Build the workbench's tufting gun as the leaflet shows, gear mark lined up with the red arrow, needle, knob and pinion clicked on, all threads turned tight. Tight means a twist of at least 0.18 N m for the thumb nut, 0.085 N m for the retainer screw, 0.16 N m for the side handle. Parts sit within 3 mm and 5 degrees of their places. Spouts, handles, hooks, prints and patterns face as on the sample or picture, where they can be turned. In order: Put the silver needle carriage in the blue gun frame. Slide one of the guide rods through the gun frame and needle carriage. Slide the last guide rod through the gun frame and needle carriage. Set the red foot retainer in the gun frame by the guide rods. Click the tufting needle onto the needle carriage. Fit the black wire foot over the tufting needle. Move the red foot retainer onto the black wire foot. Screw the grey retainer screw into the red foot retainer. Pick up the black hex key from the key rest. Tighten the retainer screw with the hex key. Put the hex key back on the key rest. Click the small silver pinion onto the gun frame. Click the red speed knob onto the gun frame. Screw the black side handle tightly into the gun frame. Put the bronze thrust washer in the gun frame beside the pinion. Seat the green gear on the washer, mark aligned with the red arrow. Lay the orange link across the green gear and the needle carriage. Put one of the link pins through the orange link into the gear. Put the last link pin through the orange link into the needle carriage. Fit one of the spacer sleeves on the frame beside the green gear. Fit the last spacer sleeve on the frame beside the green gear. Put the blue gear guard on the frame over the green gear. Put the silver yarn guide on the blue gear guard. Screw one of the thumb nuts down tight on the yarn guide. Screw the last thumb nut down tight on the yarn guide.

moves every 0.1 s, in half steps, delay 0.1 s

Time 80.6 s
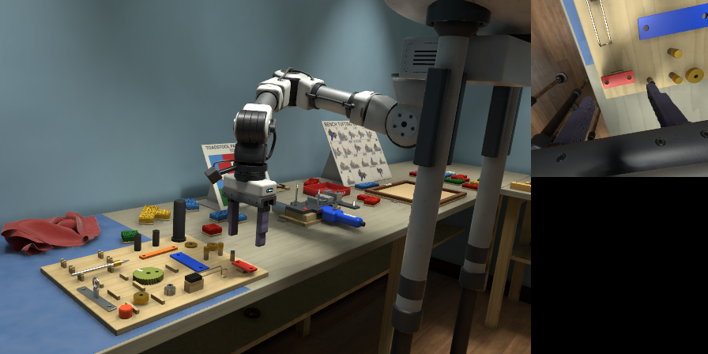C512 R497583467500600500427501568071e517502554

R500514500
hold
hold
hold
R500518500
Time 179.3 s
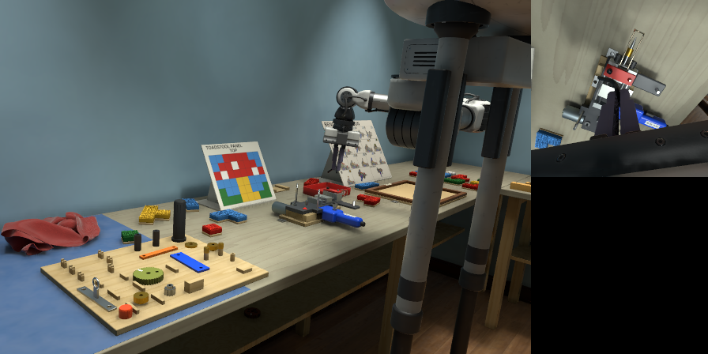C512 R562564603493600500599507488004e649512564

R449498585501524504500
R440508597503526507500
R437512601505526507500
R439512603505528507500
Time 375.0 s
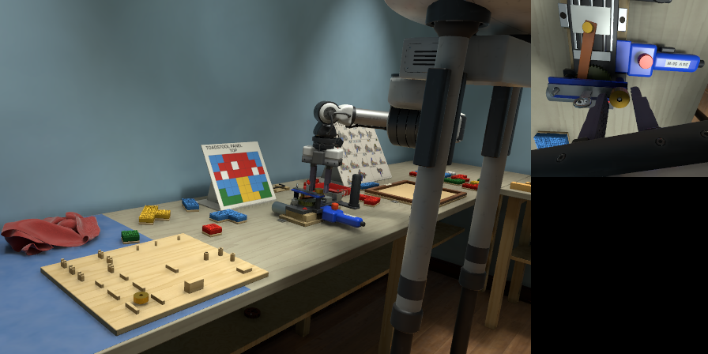C512 R546577570500600500589500455034e637522574

R500500500500494500500
R500500500500456500500e500504500
R500500500500416500500
R500500500500394500500
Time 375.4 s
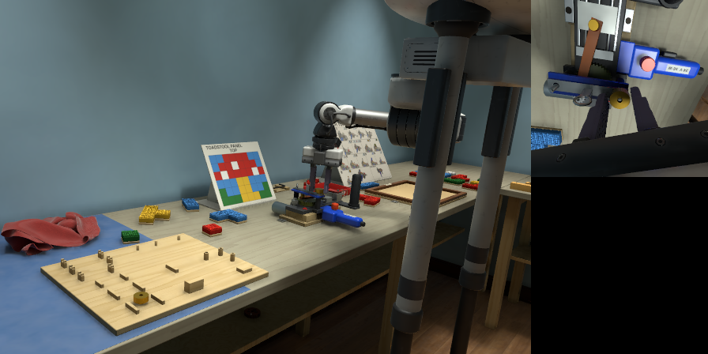C512 R546577570500600500596500472030e637522574

R500500500500390500500
R500500500500388500500
R500500500500388500500e502498500
R500500500500388500500
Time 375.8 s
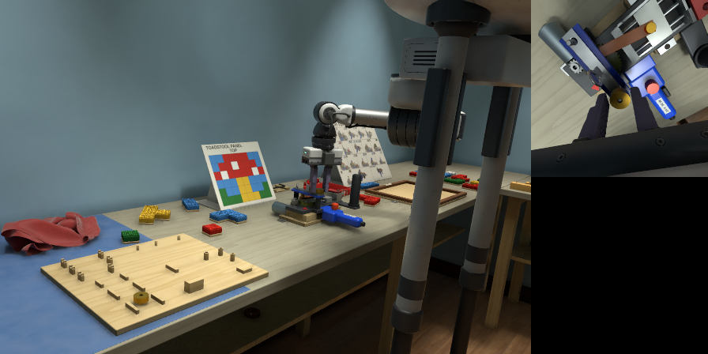C512 R546577570500600500588500548030e637521574

R500500500500388500500
R500498500500388500500
R500500500500388502500
R500500500500390502500e500500498
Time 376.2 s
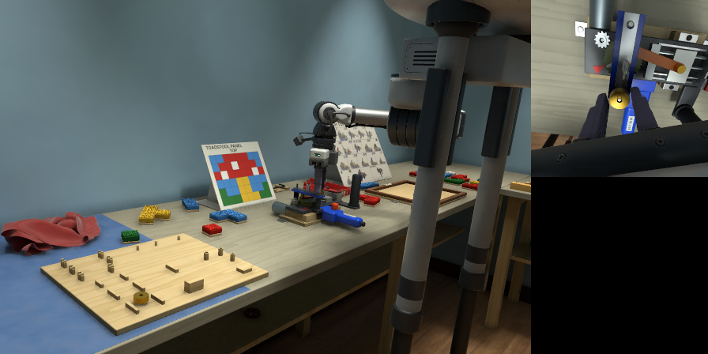C512 R546577570500600500528500596030e636520574

R500500500500390500500
R500500500500388500500
R500500500500388500500
R500500500500388500500e500502500
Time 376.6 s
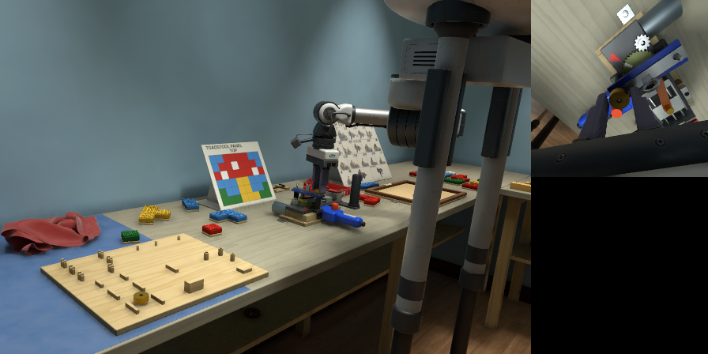C512 R546577570500600500452500588030e637519574

R500500500500388500500
R500500500500390500500
R500500500500390500500
R500500500500388500500
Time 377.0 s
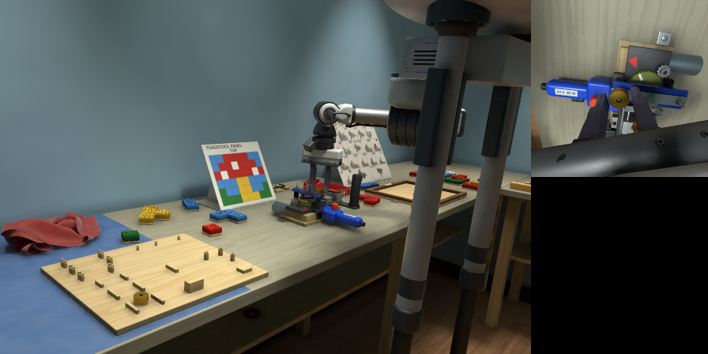C512 R546577570500600500404500529030e637519574

R500500500500388500500
R500500500498388500500e502504500
R500500500498396500500
R500500500500432500500
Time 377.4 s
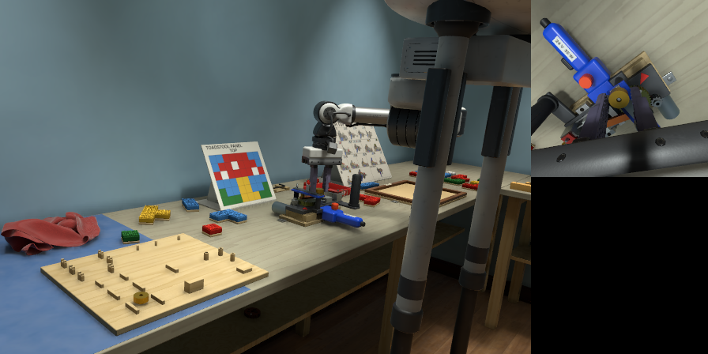C512 R546577570500600500412500453030e637518574

hold
hold
R500500500500500500470
hold
hold
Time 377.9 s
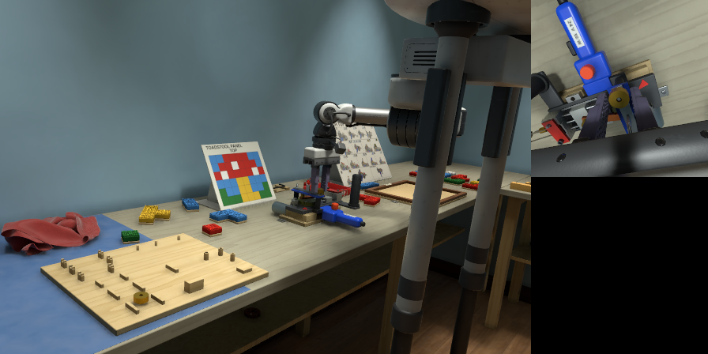C512 R546577570500600500424500436030e637518574

hold
hold
hold
R500500500500544500500
R500500500500588500500
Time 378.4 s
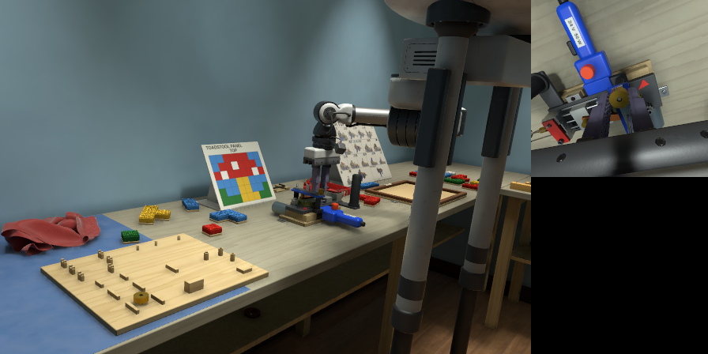C512 R546577570500600500424500436024e637518574

R500500500500610500500e500504500
R500500500500610500500
R498500500500612500500
R498502500500612500500
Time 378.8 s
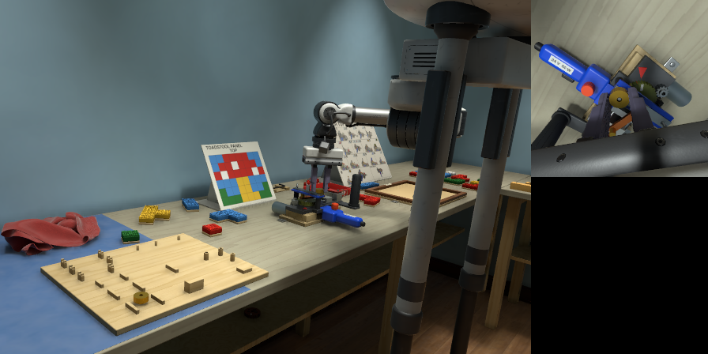C512 R546577570500600500400500498024e637518574

R498502500500612500500
R498502500500610500500e500514500
R498502500500610500500
R498502500500612500500
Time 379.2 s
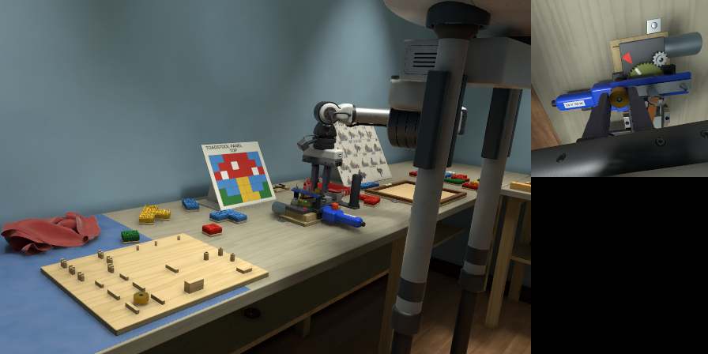C512 R546577570500600500428500569024e637518574

R498502500500612500500e496504501
R498502500500612500500
R498502502500612500500e496508501
R498502502500612500500
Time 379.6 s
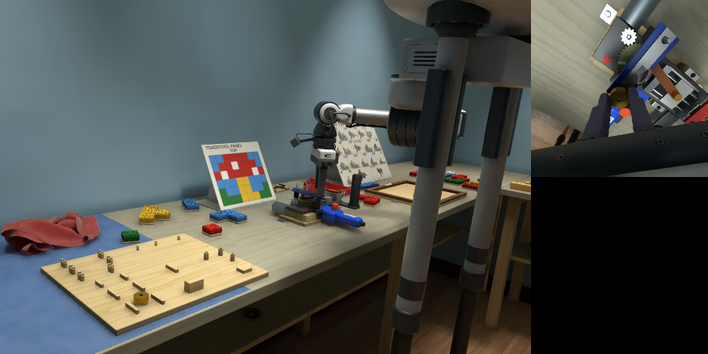C512 R546577570500600500498500600024e637520574

R498502502500612500500
R498502502500610500500e500510500
R498502502500610500500
R498502502500612500500
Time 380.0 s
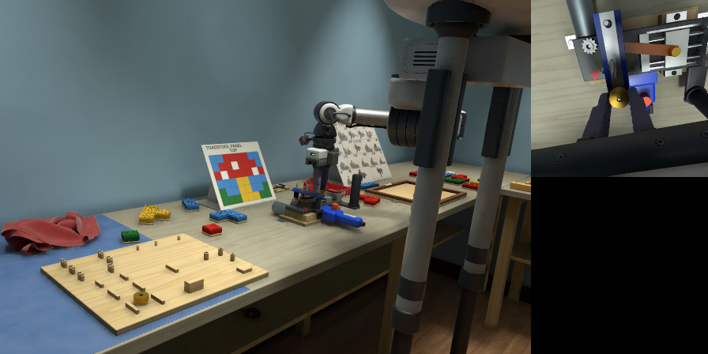C512 R546577570500600500569500572024e637521574

R498502502500612500500
R498502502500612500500e496506501
R498502502500612500500
R500502502500604500510e496512499
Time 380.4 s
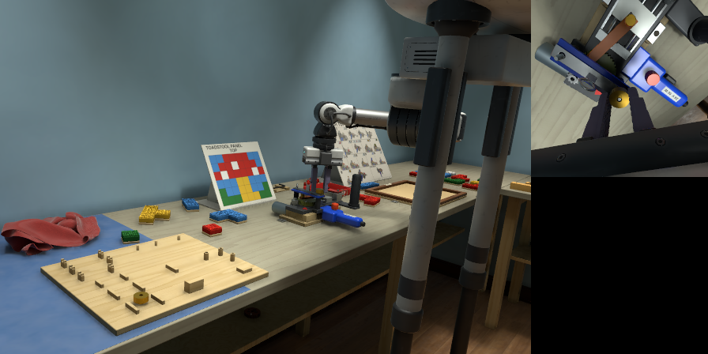C512 R546577570500600500600500503024e637522574

R500502502500568500506
hold
R500502502500506498500
hold
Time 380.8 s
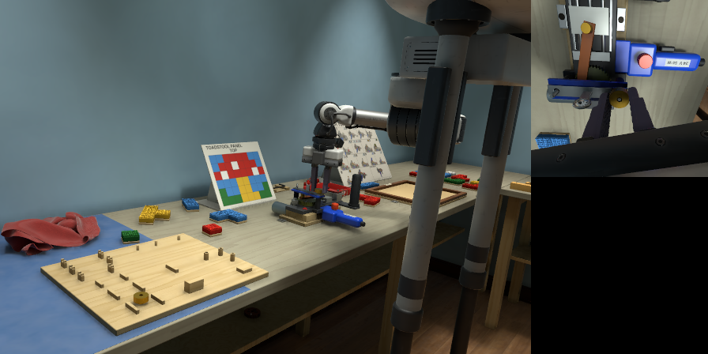C512 R546577570499600500589501454030e637523574

R500500500500500500500
R500498500500492500500
R500500500500456500500
R500500500500416500500
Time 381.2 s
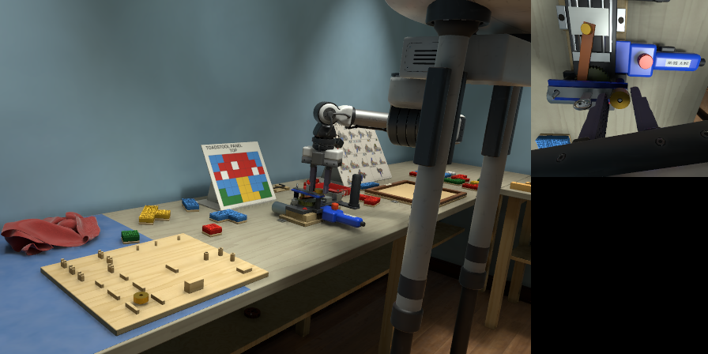C512 R546577570500600500589500455030e637523574

R500500500500394502500
R500500500500388500500
R500500500500388500500e502498500
R500500500500388500500
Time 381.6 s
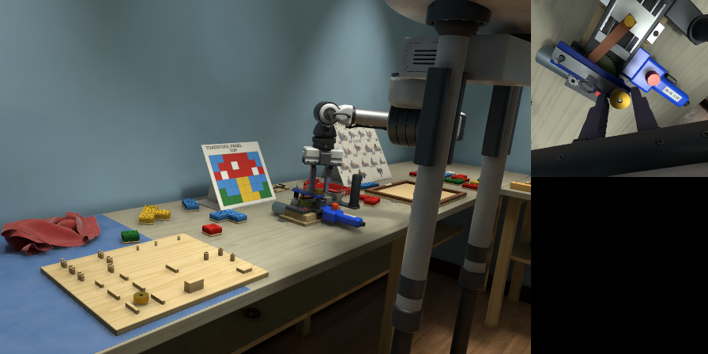C512 R546577571500600500598500520030e637521574

R500500500500388500500
R500498500500388500500
R500500500500390500500
R500500500500390500500
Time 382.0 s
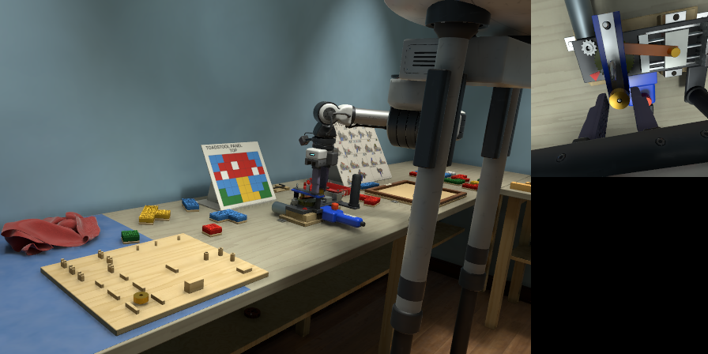C512 R546577570500600500555500584030e637520574

R500500500500388500500e498504500
R500500500498388500500
R500502500498388500500
R500502500500388500500
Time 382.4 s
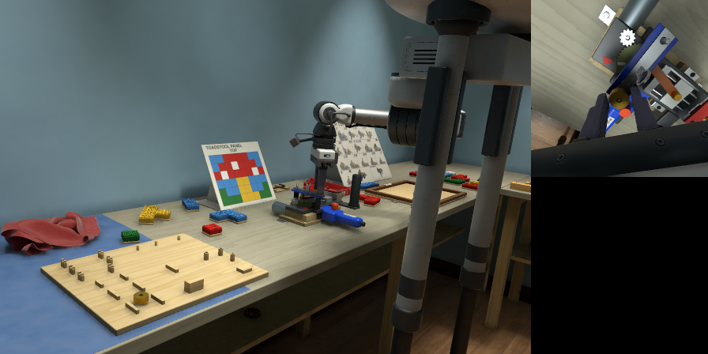C512 R546577571500600500480500598030e637520574

R500500500500388502500
R500500500500390502500e500502498
R500500500500390500500
R500500500500388500500
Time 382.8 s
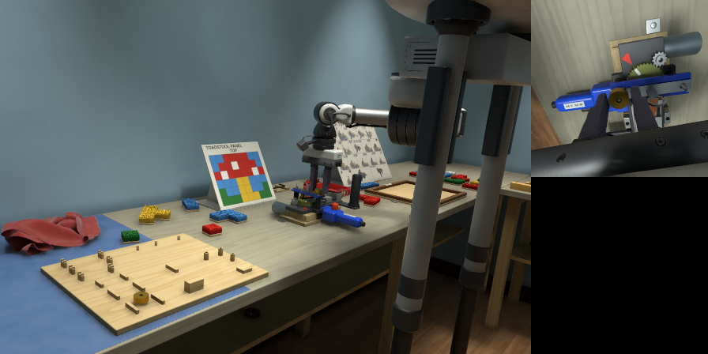C512 R546577570500600500417500555030e637519574

R500498500500388500500
R500500500500390500500
R500500500500390500500e502500500
R500500500500396500500
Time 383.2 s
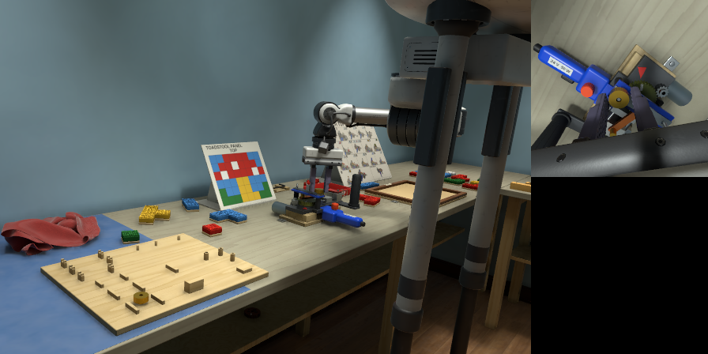C512 R546577570500600500402500480030e637518574

R500500500500432500500
R500500500500472500500
hold
R500500500500500500470
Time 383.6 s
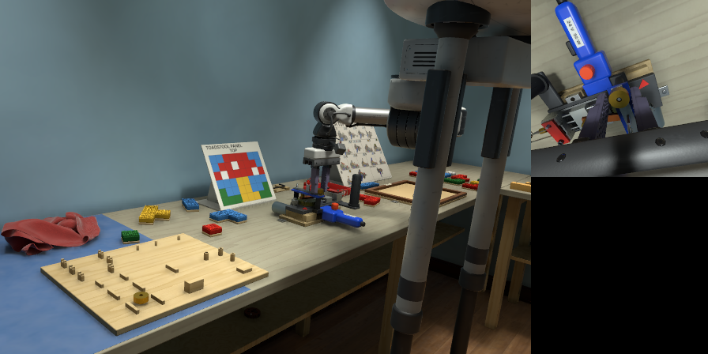C512 R546577570500600500423500436030e637518574

hold
hold
hold
hold
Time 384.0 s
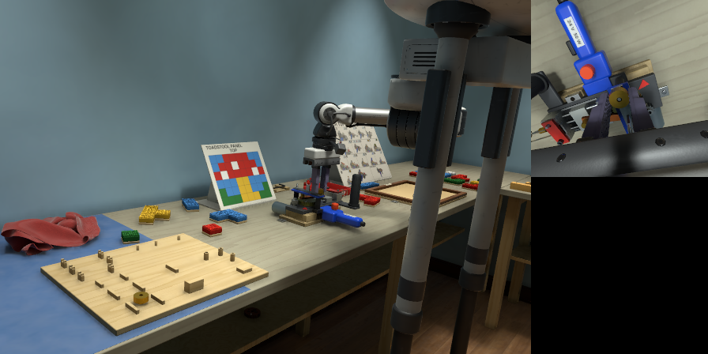C512 R546577571500600500424500436024e637518574

hold
R500500500500544500500
R500500500500588500500e500504500
R500500500500610500500
R500500500500610500500
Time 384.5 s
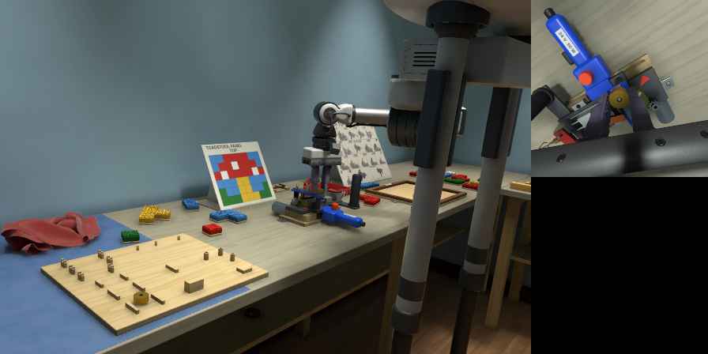C512 R546577571500600500408500460024e637518574

R500500500500610500500e498504500
R498500500500612500500
R498500500500612500500
R498500500500612500500e496510501
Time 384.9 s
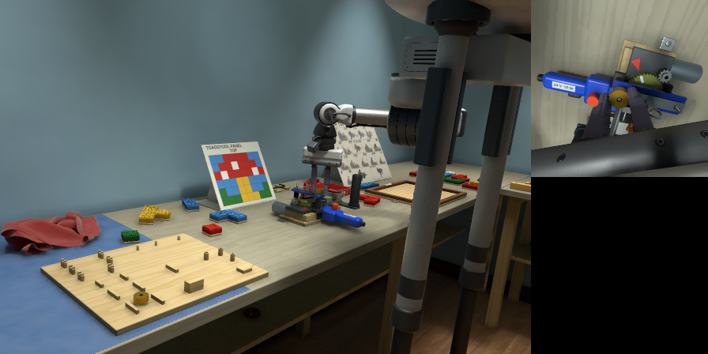C512 R546577571500600500407500536024e637519574

R498500500500612500500
R498500500500612500500
R498500500500610500500
R498500500500610500500
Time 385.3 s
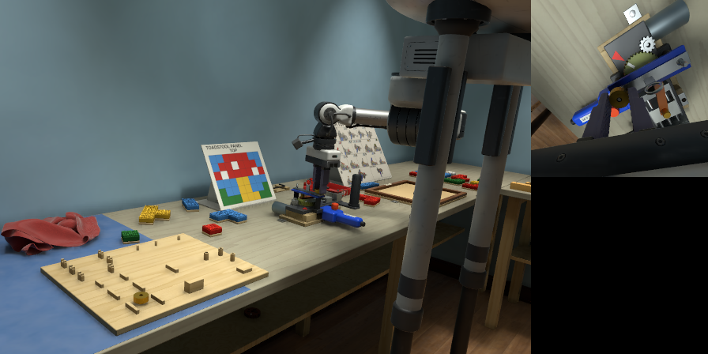C512 R546577570500600500460500592024e637520574

R498500500500612500500
R498500502500612500500e496512501
R498500502500612500500
R498500502500612500500
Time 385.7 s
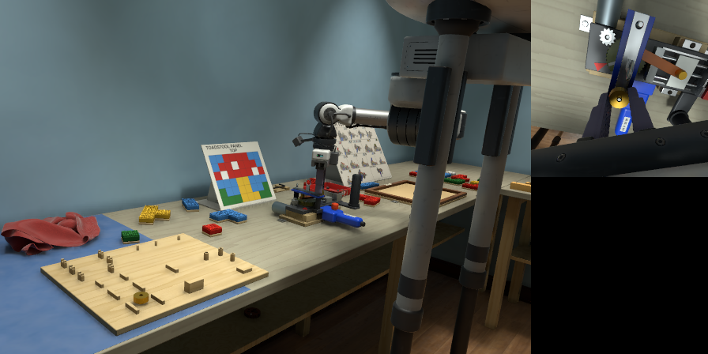C512 R546577570500600500536500593024e637520574

R498500502500612500500
R498500502502612500500
R498500502502612500500e500508500
R498500502500610500500
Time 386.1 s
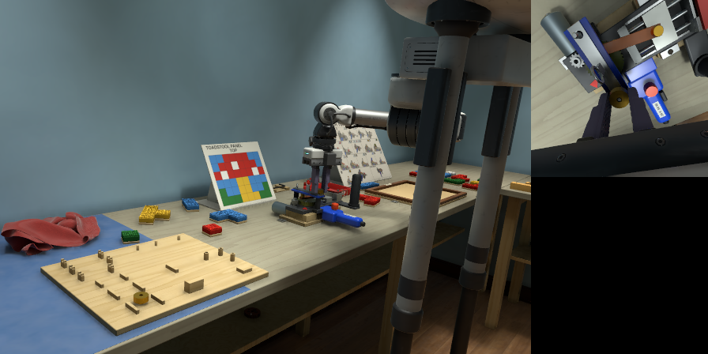C512 R546577570500600500591500540024e637521574

R498500502500610500500
R500500502500604500510
R500500502500570498507e498508502
hold
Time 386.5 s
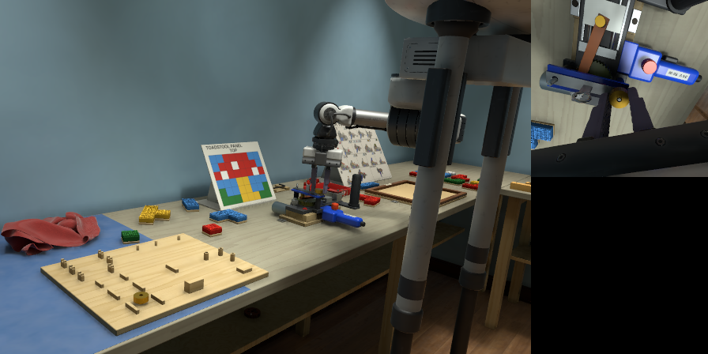C512 R546577570499600500594500466024e637522574

hold
R500500502500492500500
R500500500500456500500
R500500500500416500500
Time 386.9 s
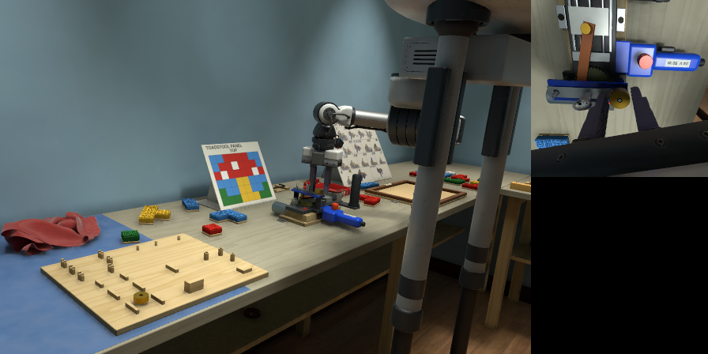C512 R546577570500600500590500456031e636524574

R500500500500394500500
R500500500500390502500
R500500500500388502500
R500500500500388500500
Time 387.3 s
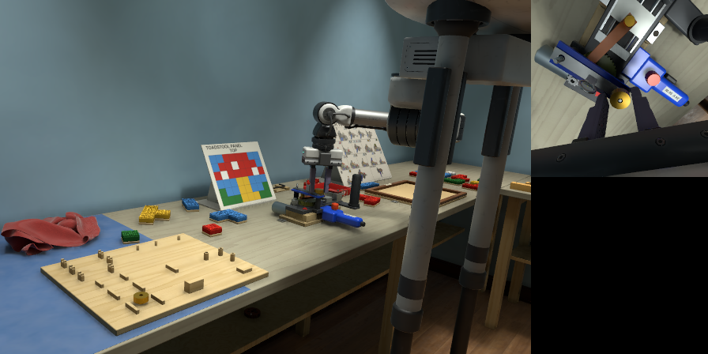C512 R546577570500600500598500520031e637522574

R500500500500388500500e502500500
R500500500500388500500
R500500500500388500500
R500500500500390500500
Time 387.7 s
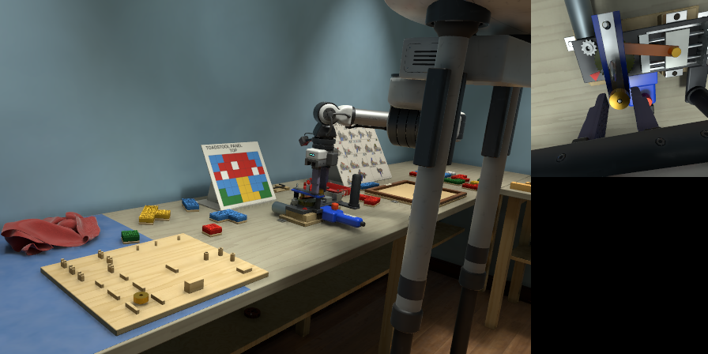C512 R546578570500600500555500584031e637521574

R500502500500390500500
R500500500500388500500
R500500500500388500500e500502500
R500500500498388502500
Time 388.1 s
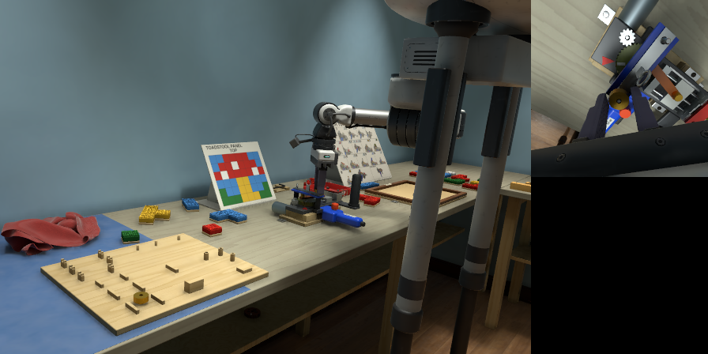C512 R546578571500600500480500598031e637519574

R500500500498390502500
R500500500500390500500
R500500500500388500500
R500500500500388500500
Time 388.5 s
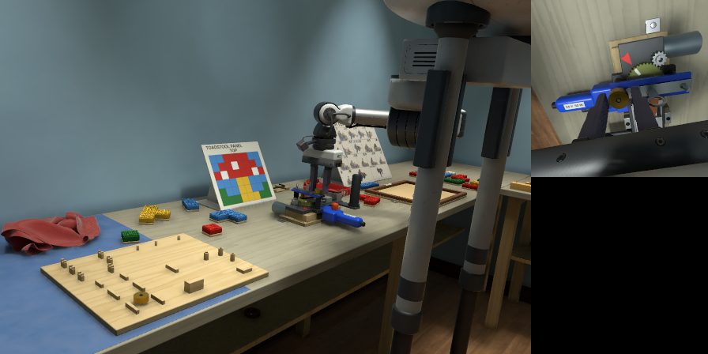C512 R546578570500600500417500555031e637519574

R500500500500388500500
R500500500500388500500
R500500500500388500500
R500500500500396500500
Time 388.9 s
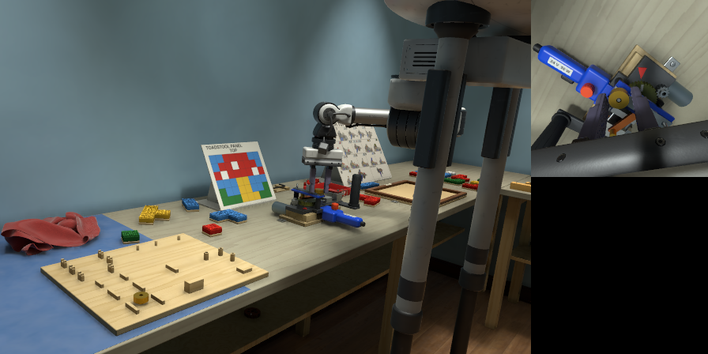C512 R546578570500600500402500480031e637518574

R500500500500432500500
hold
R500500500
R500500500500500500469
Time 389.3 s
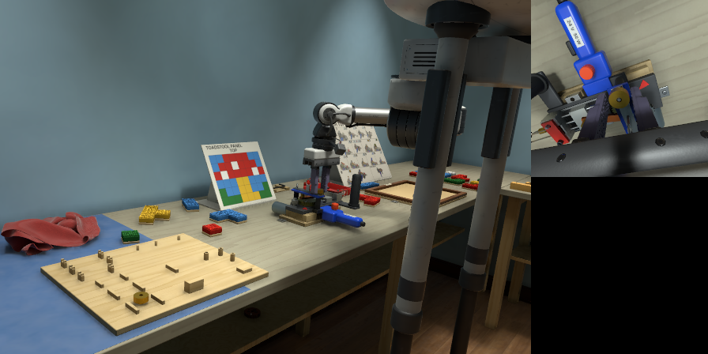C512 R546578571500600500424500435031e637517574

hold
hold
hold
hold
hold
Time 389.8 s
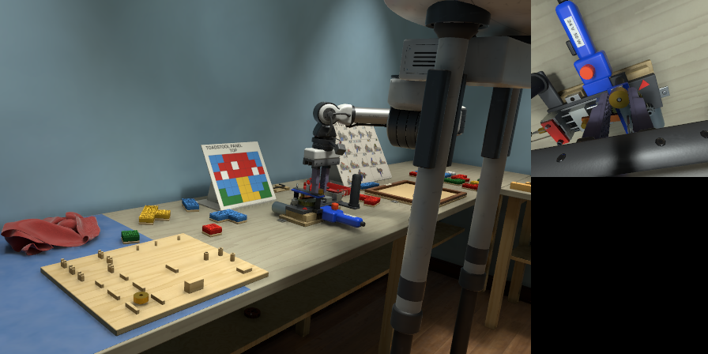C512 R546578571500600500424500435024e637517574

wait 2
R500500500500544500500e504512499
R500500500500588500500
R500500500500610500500
R500500500500612500500
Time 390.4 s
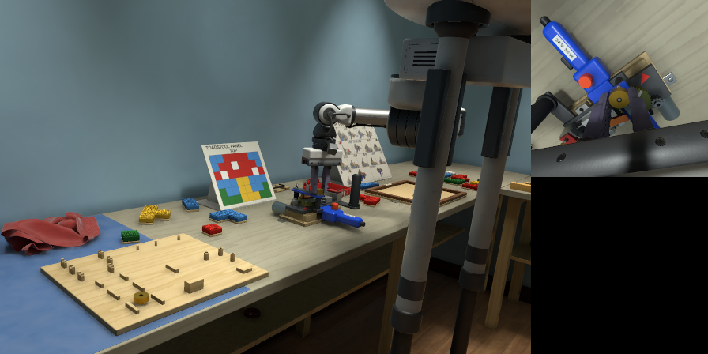C512 R546578571500600500405500469024e637518574

R500500500500612500500e498504500
R498500500500612500500
R498500500500612500500
R498500500500612500500e500508500
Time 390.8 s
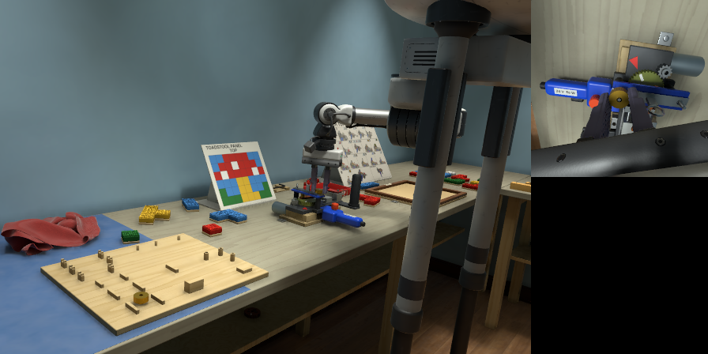C512 R546578571500600500411500546024e637519574

R498500500500612500500
R498500500500612500500
R498500500500612500500
R498500500500610500500e500508500
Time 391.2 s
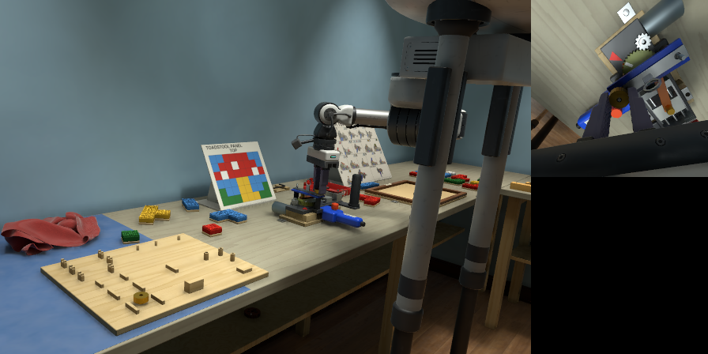C512 R546578570500600500470500595024e637520574

R498500500500610500500
R498500502500612500500
R498500502500614498500
R500500500500614498500e500510502
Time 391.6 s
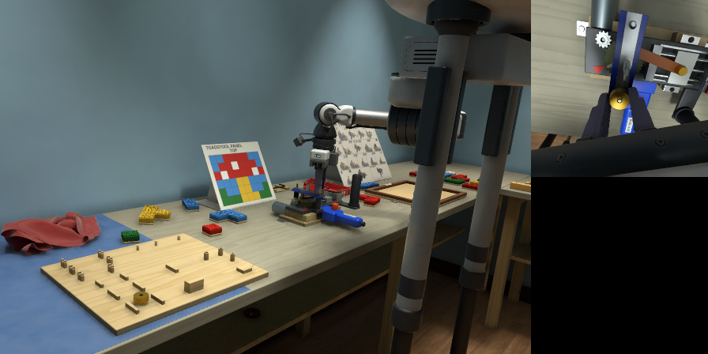C512 R546578570499600500545500589025e637521574

R500500500500614500500
R500502500500614500500
R500502500500614500500
R500500500500606500500
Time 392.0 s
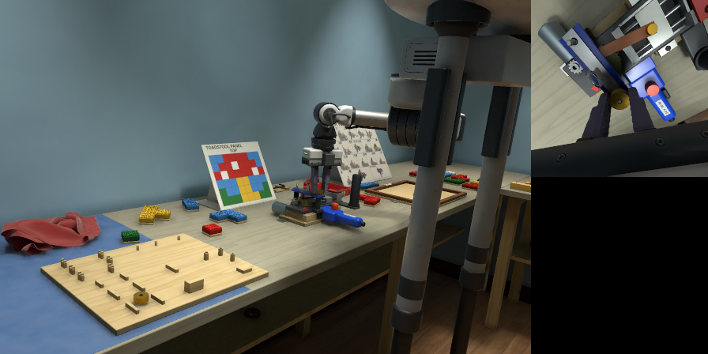C512 R546578571500600500595500532025e637522574

R500500500500572500500
hold
hold
hold
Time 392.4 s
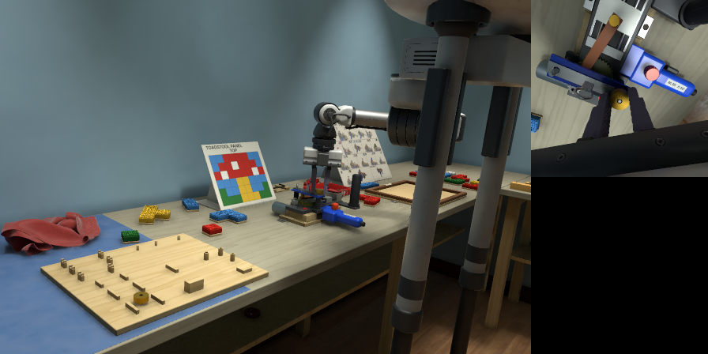C512 R546578571500600500600500491024e637522574

R498500500500520500500e496510501
R498500500500536500500
R498500500500532500500
hold
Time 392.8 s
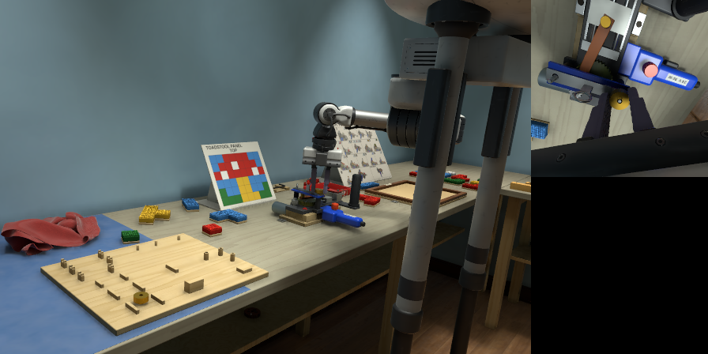C512 R546578571500600500597500478024e637523574

hold
hold
R498500500500502502510
R498500500500502502507
hold
